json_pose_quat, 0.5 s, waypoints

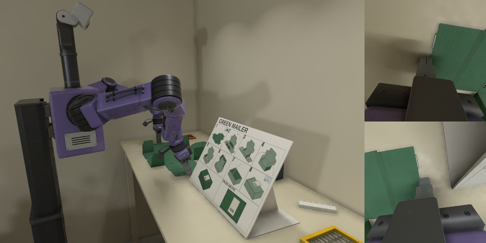R 475 -195 16, 34 -5 -94, -13 -99 0, 0. L 550 359 12, 0 1 -100, -13 -99 -1, 0. Base. Camera -21 -1144 476, 44 88 -21, 89 -45 -4
{"right": {"position": [0.475, -0.195, 0.016], "rotation": [0.012, 0.983, -0.065, 0.173], "gripper": 0.000}, "left": {"position": [0.550, 0.359, 0.012], "rotation": [0.004, -0.998, 0.065, -0.001], "gripper": 0.000}, "base": [0.000, 0.000, 0.000]}

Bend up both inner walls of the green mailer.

{"right": {"position": [0.478, -0.180, 0.052], "rotation": [0.049, 0.982, -0.060, 0.171]}, "left": {"position": [0.549, 0.344, 0.048], "rotation": [0.038, -0.997, 0.065, -0.003], "gripper": 0.005}}
